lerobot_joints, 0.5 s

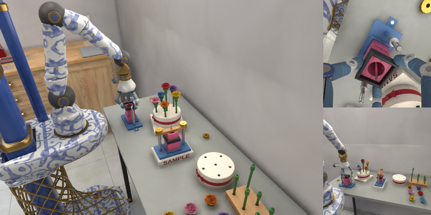R joints -1 3 0 136 0 40 6, 359 8 109, 2 0 -100, 100 -7 2, 60, tips 0 -34 145, 35 20 146, -34 20 146. Torso joints 537. Base. Camera 77 -1016 735, 35 77 -53, 90 -44 -5
{"j1.pos": -1.2, "j2.pos": 3.4, "j3.pos": 0.3, "j4.pos": 135.8, "j5.pos": -0.1, "j6.pos": 39.9, "j7.pos": 5.7, "grip.pos": 42, "thumb_x.pos": 0.0, "thumb_y.pos": -33.9, "thumb_z.pos": 145.1, "index_x.pos": 34.6, "index_y.pos": 20.0, "index_z.pos": 146.2, "middle_x.pos": -34.5, "middle_y.pos": 19.5, "middle_z.pos": 146.2, "t1.pos": 536.8, "forward.pos": 0.0, "left.pos": 0.0, "turn_left.pos": 0.0}

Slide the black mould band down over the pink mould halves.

{"j1.pos": -1.4, "j2.pos": 5.2, "j3.pos": 0.4, "j4.pos": 136.7, "j5.pos": -0.2, "j6.pos": 37.2, "j7.pos": 6.0, "grip.pos": 32, "thumb_x.pos": 0.0, "thumb_y.pos": -26.7, "thumb_z.pos": 143.1, "index_x.pos": 12.0, "index_y.pos": 13.0, "index_z.pos": 139.3, "middle_x.pos": -12.5, "middle_y.pos": 12.4, "middle_z.pos": 139.9, "t1.pos": 536.8, "forward.pos": 0.0, "left.pos": 0.0, "turn_left.pos": 0.0}
